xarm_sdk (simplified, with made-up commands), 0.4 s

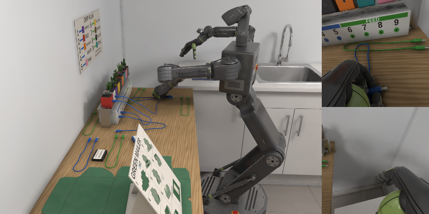R 430 -300 198, 11 41 -90, 96 -27 0, 96, tips 15 -12 123, 21 106 124, 4 106 125, -13 107 122, -28 104 102. L 507 39 -3, 26 -34 -90, -79 -62 0, 1, tips 18 -34 106, 19 -57 107, 7 -44 69, -9 -40 61, -21 -40 56. Base. Camera -237 1729 764, 36 -84 -41, -92 -39 -1
right.set_servo_cartesian([429.8, -299.8, 198.3, 180.0, -25.2, 74.4])
right.set_gripper_position(850)
right.move_thumb(14.9, -12.1, 123.0)
right.move_index(21.1, 105.7, 124.2)
right.move_middle(4.0, 106.3, 125.3)
right.move_ring(-12.5, 106.7, 121.6)
right.move_little(-28.1, 104.4, 102.2)
left.set_servo_cartesian([507.0, 39.5, -3.0, 179.8, -25.3, -51.7])
left.set_gripper_position(11)
left.move_thumb(18.5, -34.0, 105.9)
left.move_index(18.9, -56.5, 107.0)
left.move_middle(6.7, -44.0, 69.2)
left.move_ring(-9.4, -40.1, 61.5)
left.move_little(-20.5, -39.5, 55.6)
base.move(0.0, 0.0, 0.0)

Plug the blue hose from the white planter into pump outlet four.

right.set_servo_cartesian([430.2, -299.6, 198.2, 180.0, -25.2, 74.4])
right.move_thumb(14.9, -12.0, 123.1)
right.move_index(21.1, 105.6, 124.2)
left.set_servo_cartesian([502.1, 70.5, 34.9, 179.6, -25.7, -44.4])
left.set_gripper_position(0)
left.move_thumb(18.2, -38.2, 103.8)
left.move_index(19.6, -52.7, 105.2)
left.move_middle(6.7, -44.1, 64.3)
left.move_ring(-10.4, -41.0, 57.1)
left.move_little(-20.6, -39.8, 52.9)
base.move(0.1, 0.1, 0.0)
